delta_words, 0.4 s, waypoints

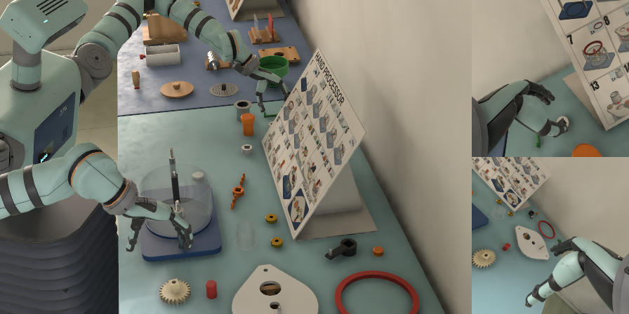R -169 852 1034, 0 100 0, 99 0 12, 81, tips 13 -10 103, 18 89 104, 3 89 105. L 62 1013 1794, 7 93 -35, -98 0 -20, 46, tips 12 -10 104, 20 -68 105, 6 -69 105. Base. Camera 1082, -2 55 84, 100 4 0

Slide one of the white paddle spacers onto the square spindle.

R right 0t500500500 L left 2 down 54 ccw 9 open 1t500500500i500500500m500500500 B500500500
